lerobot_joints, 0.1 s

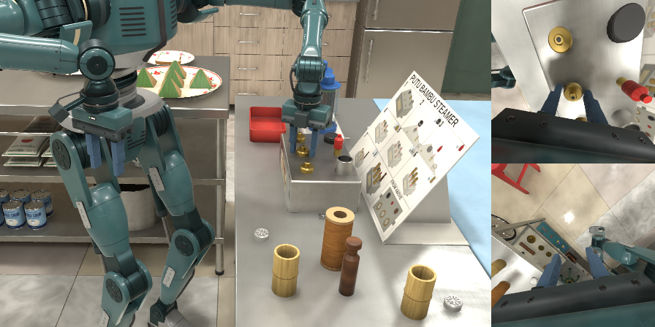R joints 113 81 -122 136 -95 81 137, 302 -301 200, 0 0 -100, -99 -15 0, 47. L joints 87 39 -110 98 -96 69 -16, 459 177 106, 1 0 -100, 97 23 1, 41. Torso joints 448. Base. Camera 1038 -844 676, -53 71 -47, 79 61 3
{"right_j1.pos": 112.6, "right_j2.pos": 80.5, "right_j3.pos": -122.2, "right_j4.pos": 136.5, "right_j5.pos": -94.8, "right_j6.pos": 80.7, "right_j7.pos": 136.9, "right_grip.pos": 43, "left_j1.pos": 87.0, "left_j2.pos": 38.9, "left_j3.pos": -109.7, "left_j4.pos": 97.7, "left_j5.pos": -95.9, "left_j6.pos": 69.0, "left_j7.pos": -16.1, "left_grip.pos": 38, "t1.pos": 447.9, "forward.pos": 0.0, "left.pos": 0.0, "turn_left.pos": 0.0}

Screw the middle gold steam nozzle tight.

{"right_j1.pos": 112.8, "right_j2.pos": 80.6, "right_j3.pos": -122.1, "right_j4.pos": 136.5, "right_j5.pos": -94.7, "right_j6.pos": 80.9, "right_j7.pos": 136.9, "right_grip.pos": 43, "left_j1.pos": 87.1, "left_j2.pos": 39.3, "left_j3.pos": -109.7, "left_j4.pos": 97.9, "left_j5.pos": -95.7, "left_j6.pos": 68.7, "left_j7.pos": 14.2, "left_grip.pos": 38, "t1.pos": 446.9, "forward.pos": 0.0, "left.pos": 0.0, "turn_left.pos": 0.0}
